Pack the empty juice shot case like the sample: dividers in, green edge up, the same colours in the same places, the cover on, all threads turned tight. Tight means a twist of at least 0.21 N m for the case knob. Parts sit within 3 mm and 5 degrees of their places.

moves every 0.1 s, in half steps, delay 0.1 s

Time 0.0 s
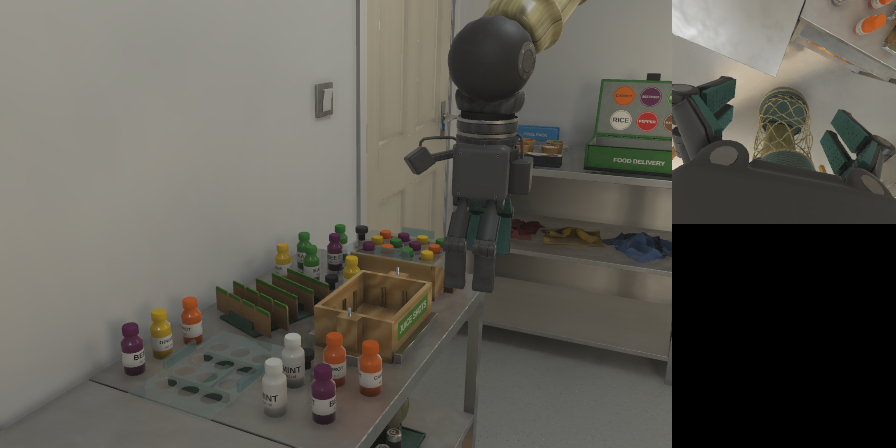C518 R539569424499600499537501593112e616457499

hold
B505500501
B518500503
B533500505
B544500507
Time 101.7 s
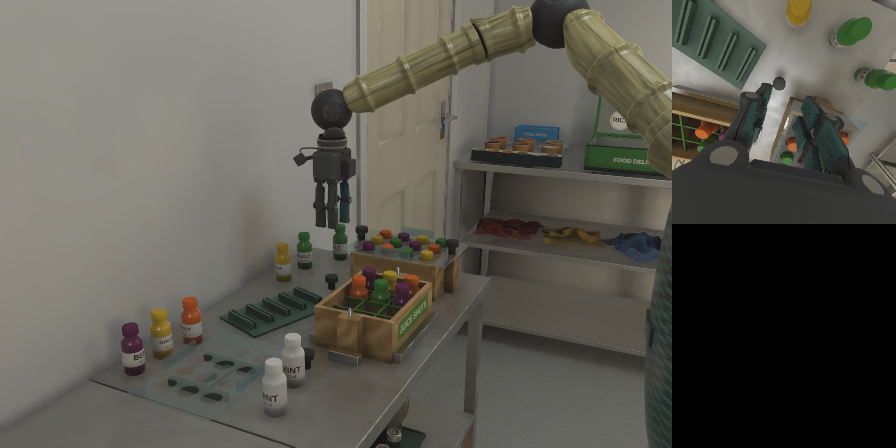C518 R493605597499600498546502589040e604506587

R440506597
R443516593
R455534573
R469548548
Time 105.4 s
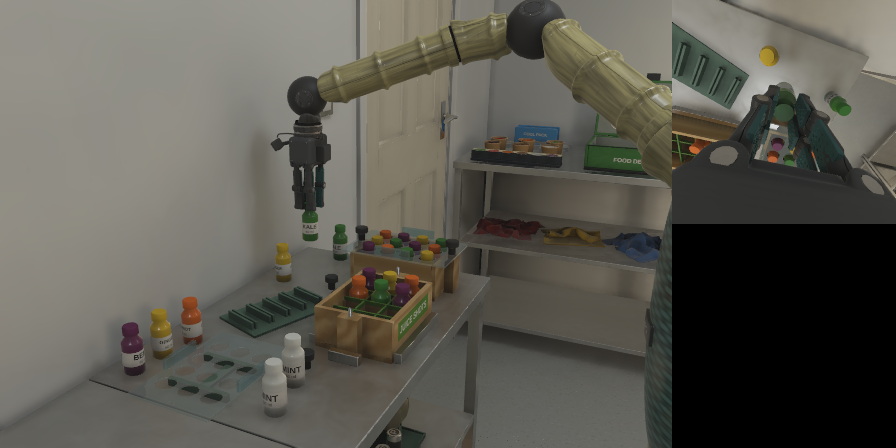C518 R484598604499600500546501589023e598506584

R531474396e530460489
R530480394e530464489
R530486394e521464484
R531490391e517466480
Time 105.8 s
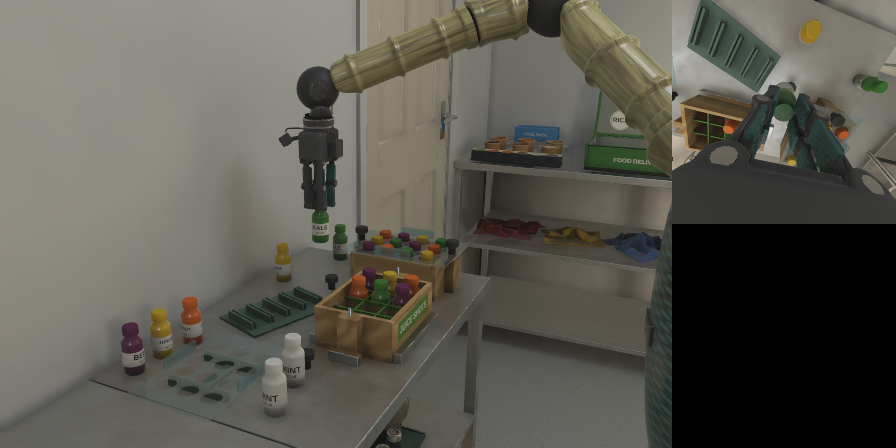C518 R490593582499600500546501589023e604496581

R531492391e514466479
R531494391e509466477
R530496394e503468476
R529504392e498472474
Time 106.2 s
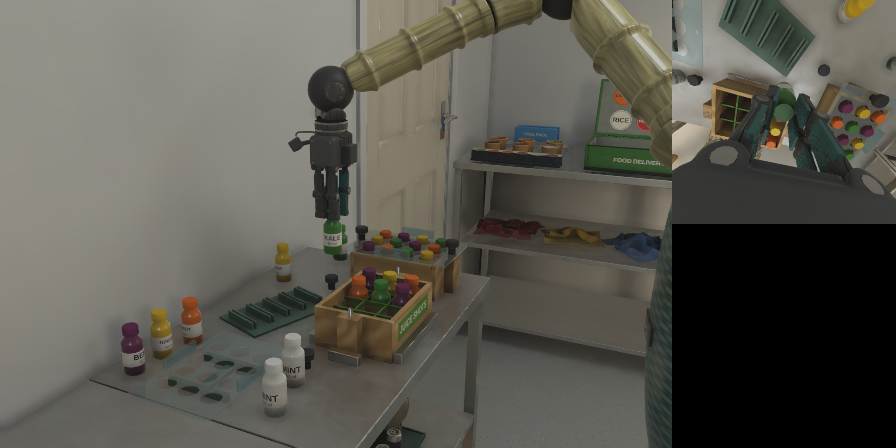C518 R498591556499600500546501589023e608487575

R529514397e491476473
R523532423e484488482
R512546451e477500490
R506544477e481508499
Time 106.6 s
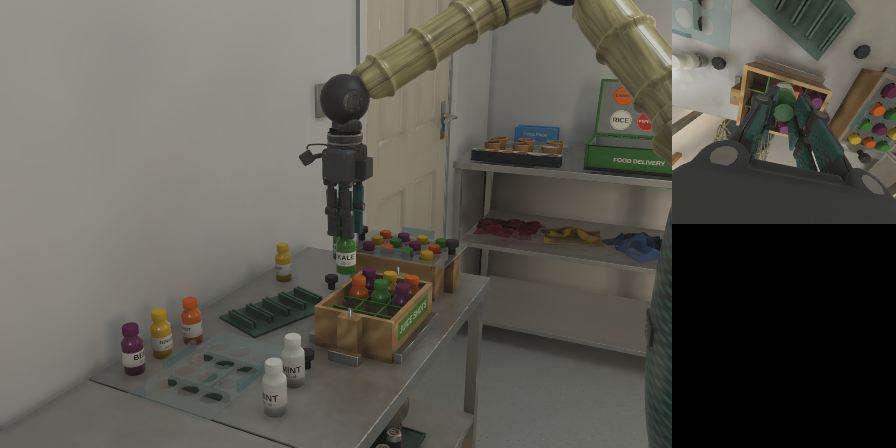C518 R503595537499600500546501589023e604483570

R501530493
hold
hold
hold
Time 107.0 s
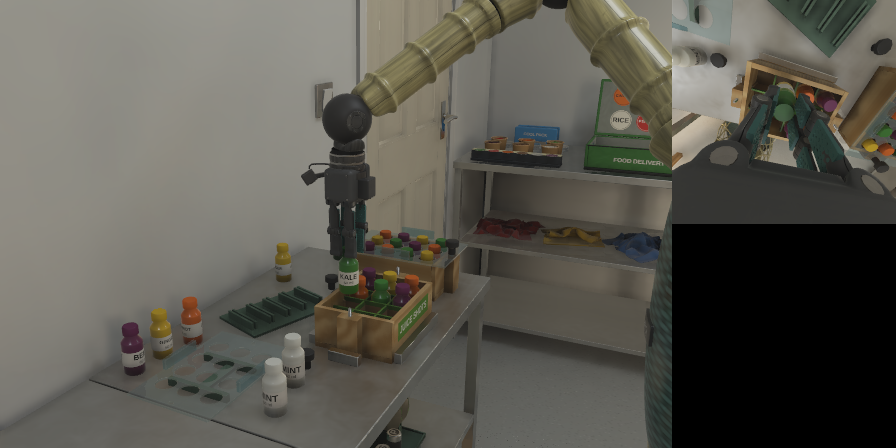C518 R504601536499600499546501589023e603484570

R500500500
hold
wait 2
R500520500
R500544500503500501500
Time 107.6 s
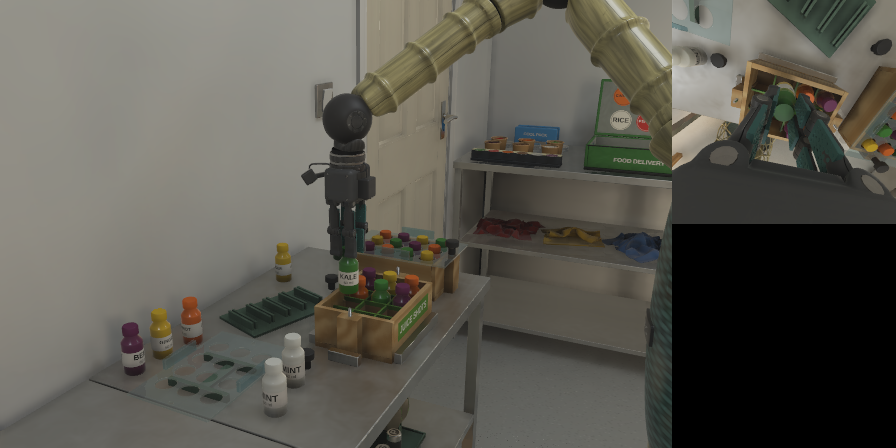C518 R504601536499600499546501589023e603484570

R500564500e468518499
R499570498e466526504
R500562500
R500542500
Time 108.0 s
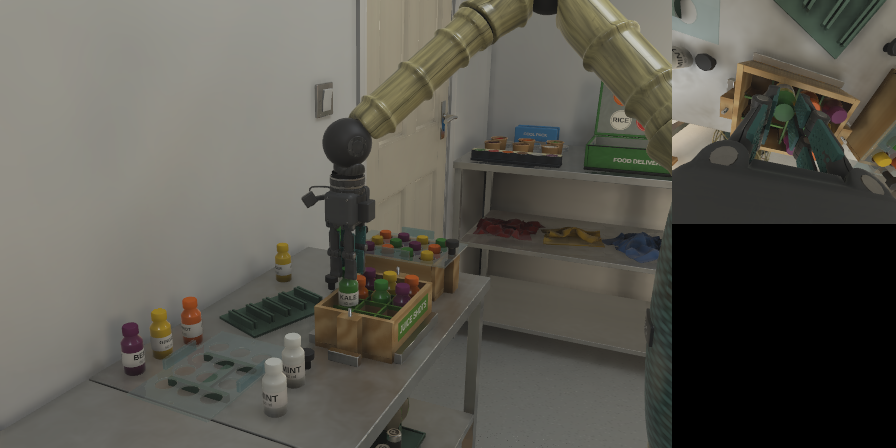C518 R503613536499600500546500589023e596488570

R501522497
R501510497500500500510
hold
R500500500
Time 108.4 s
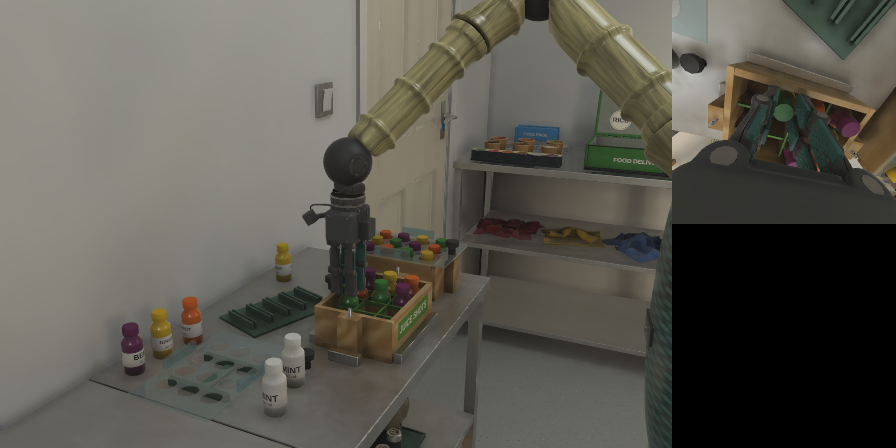C518 R504620536499600500546500589023e593490570

hold
hold
hold
R500474500
R495448498e521486500
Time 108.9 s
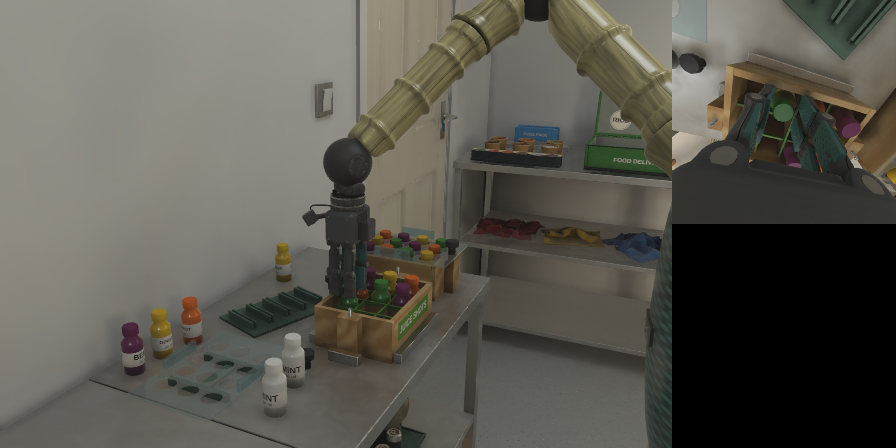C518 R504620536499600500546500589033e594489570

R470432486e506486490
R442434476500500500503e478488475
R414458466e445500464
R400482460e420514459
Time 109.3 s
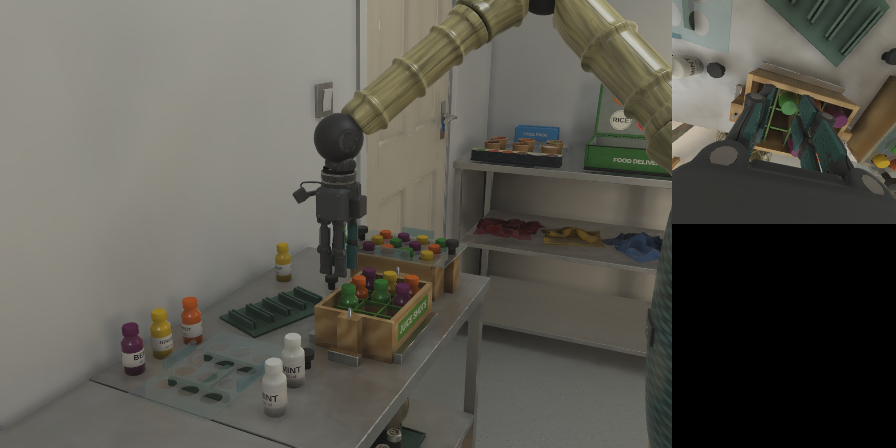C518 R495606533499600500546501589036e590487565

R396500457e411524454
R395502458e411528452
R394502456e416532452
R394500456498500501504e418534451
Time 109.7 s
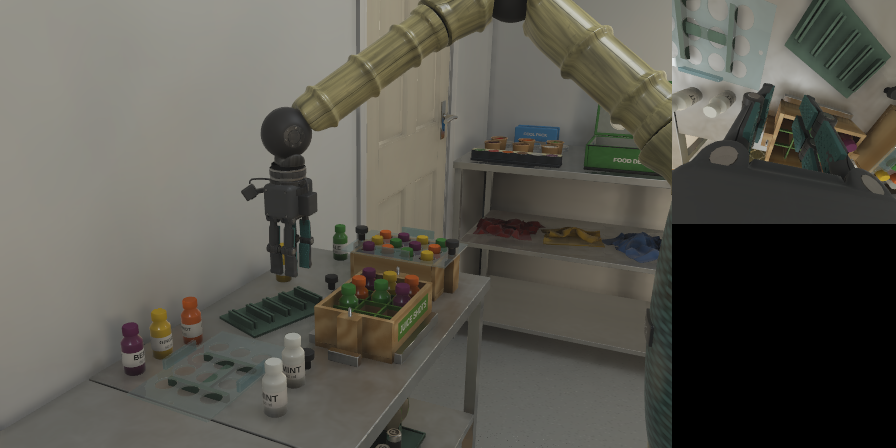C518 R472605524500600500546500589036e571493555

R394502457e418538448
R395502458501500502505e421542444
R395504458e422548442
R392502457
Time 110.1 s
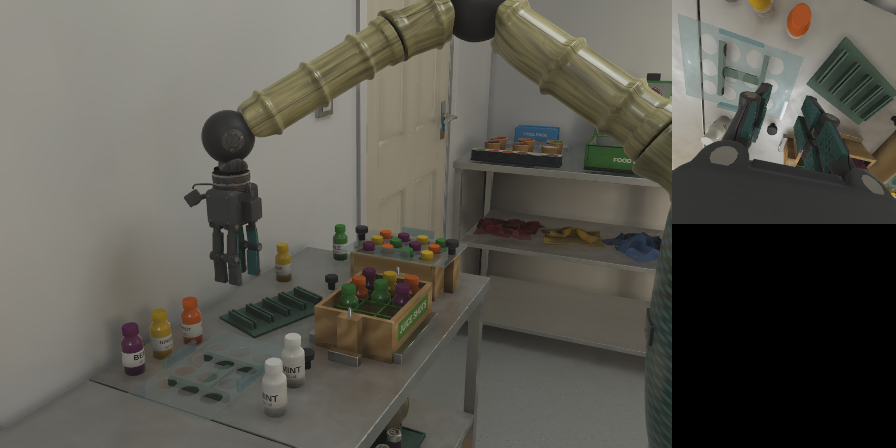C518 R449605515500600499546500589041e554502543

R393502459499500503500
R395504458
R397508459
R400516460e429586424
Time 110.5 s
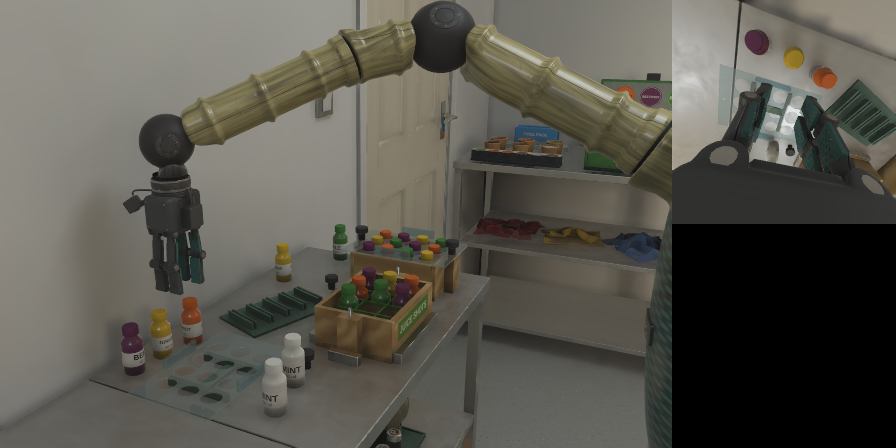C518 R427605506500600499546501589041e537516527

R420536468
R448552482
R474544493
R493528499
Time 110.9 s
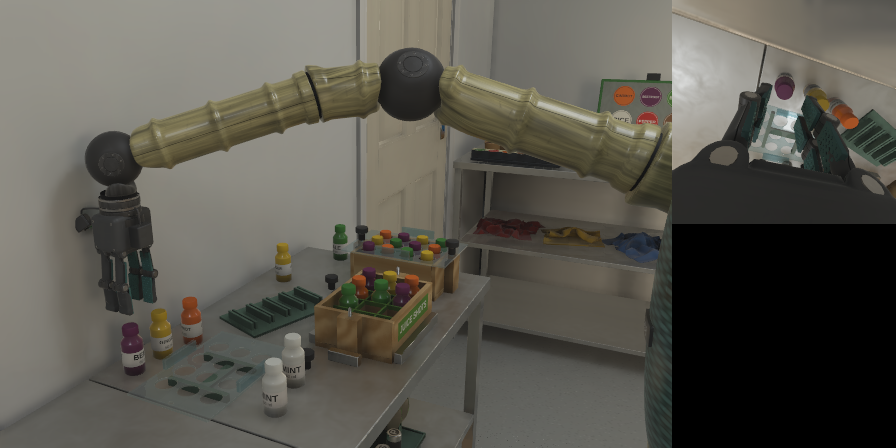C518 R412612500500600499546501589041e529529517

R500512500
hold
R500500500
hold
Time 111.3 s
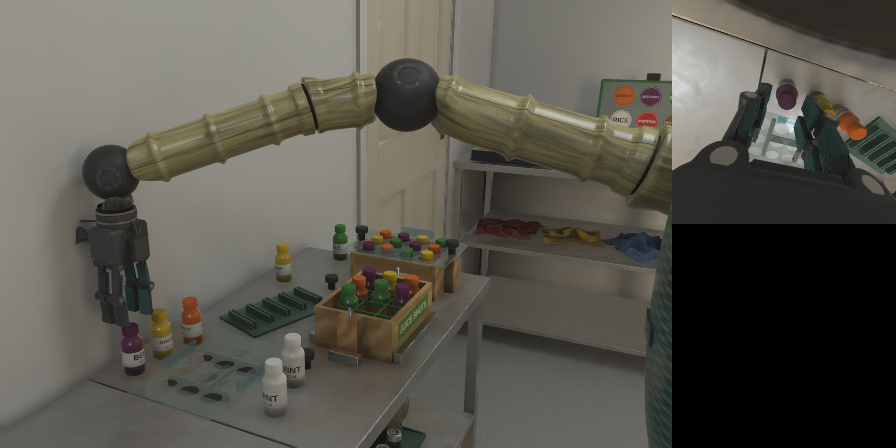C518 R411615500499600499546501589041e528531516

hold
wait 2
R500514504
R497526508
R498534505
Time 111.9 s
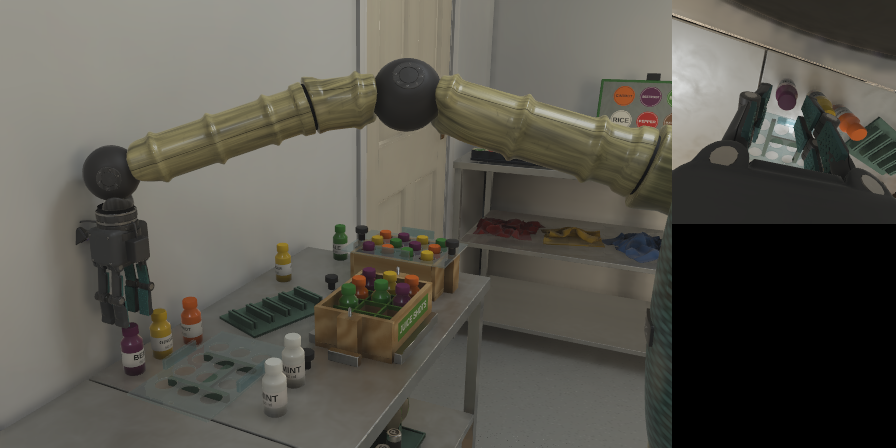C518 R411617501499600499546501589041e527533517

R499532503
R502520499
hold
hold
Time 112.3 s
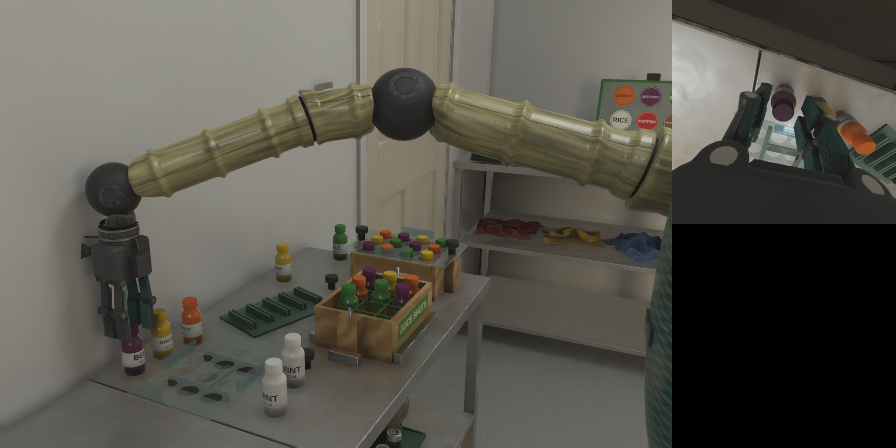C518 R411623501499600499546501589041e527535517

R500498500500500500478
hold
hold
hold
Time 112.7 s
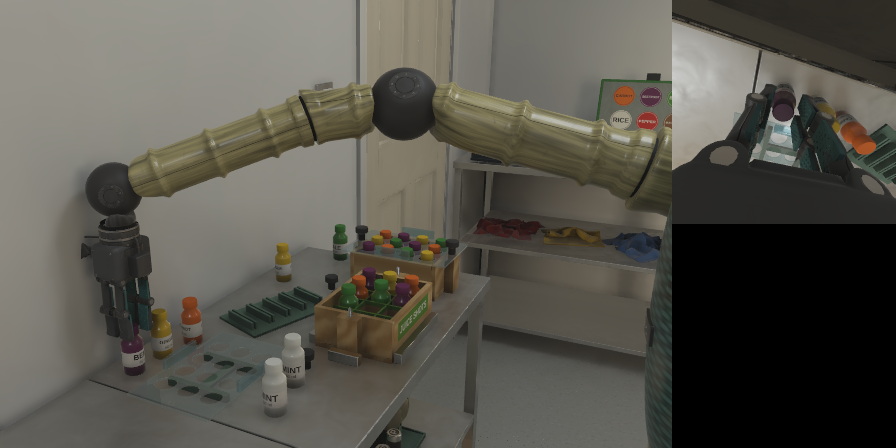C518 R411623501499600499546501589023e527535517

hold
R499500498500500500496
hold
hold
hold
